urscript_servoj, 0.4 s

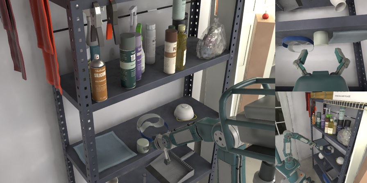R joints 27 3 130 3 -1 -2, 457 -226 73, 65 -34 -68, 46 89 0, 70. Base. Camera -35 834 1073, 40 -76 -51, -89 -46 -1
servoj([0.4789, 0.0579, 2.2716, 0.0459, -0.0111, -0.0428])
rq_move(1)
set_base([0.000, 0.000, 0.0000])

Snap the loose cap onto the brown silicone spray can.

servoj([0.4803, 0.1206, 2.3082, 0.0075, -0.2420, -0.0074])
